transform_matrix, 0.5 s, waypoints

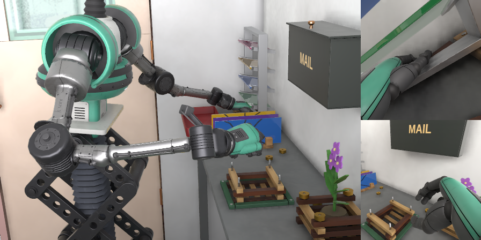R 454 -297 212, 7 70 -71, 84 34 43, 32, tips 15 23 125, 24 71 126, 6 70 125, -10 40 66, -22 39 59. L 554 604 -12, 42 0 -91, -90 -15 -42, 9, tips 69 -88 86, 29 -107 120, 6 -117 127, -18 -109 121, -41 -94 104. Base. Camera 402 -1432 641, -8 95 -29, 100 7 -4
right matrix: -0.542 0.837 0.071 0.454 0.622 0.343 0.704 -0.297 0.565 0.426 -0.707 0.212; gripper: 0.032; thumb: 0.015 0.023 0.125; index: 0.024 0.071 0.126; middle: 0.006 0.070 0.125; ring: -0.010 0.040 0.066; little: -0.022 0.039 0.059
left matrix: 0.136 -0.896 0.423 0.554 -0.988 -0.152 -0.004 0.604 0.067 -0.418 -0.906 -0.012; gripper: 0.009; thumb: 0.069 -0.088 0.086; index: 0.029 -0.107 0.120; middle: 0.006 -0.117 0.127; ring: -0.018 -0.109 0.121; little: -0.041 -0.094 0.104
base: 0.000 0.000 0.000

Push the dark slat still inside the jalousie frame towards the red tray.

right matrix: -0.542 0.837 0.071 0.454 0.622 0.343 0.704 -0.297 0.565 0.425 -0.707 0.212; gripper: 0.033; ring: -0.010 0.040 0.065; little: -0.021 0.039 0.059
left matrix: 0.242 -0.879 0.410 0.558 -0.968 -0.245 0.046 0.598 0.060 -0.408 -0.911 -0.013; gripper: 0.010; thumb: 0.069 -0.088 0.087; index: 0.029 -0.110 0.119; ring: -0.018 -0.110 0.121
